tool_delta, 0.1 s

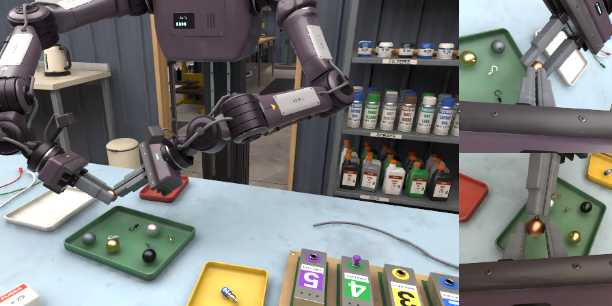R -246 330 591, 81 59 -3, 15 -25 -96, 24. L -217 316 593, -84 54 -3, -35 -49 80, 2. Base. Camera 407, 0 37 93, 100 0 0

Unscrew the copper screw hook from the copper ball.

R498500499500499500476 L500500499500500444498 B500500500
